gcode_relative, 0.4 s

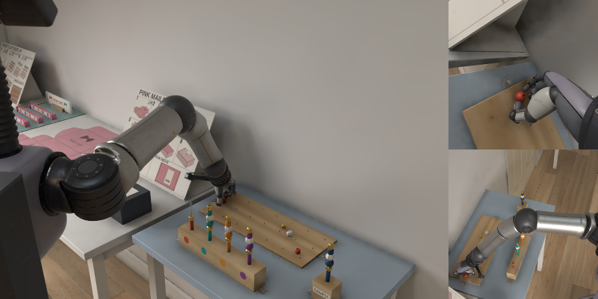R 621 -304 5, -1 0 -100, 97 -22 -1, 16, tips 14 19 90, 14 58 91, 5 36 62, -8 34 55. Base. Camera -625 -527 764, 90 16 -41, 17 -99 -1

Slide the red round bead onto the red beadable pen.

G91 G1 X-0.4 Y-0.2 Z-1.2 A0.0 B0.0 C0.0 S7.5
M100 (thumb) 1.1 4.0 0.1
M100 (index) 1.8 -6.4 0.2
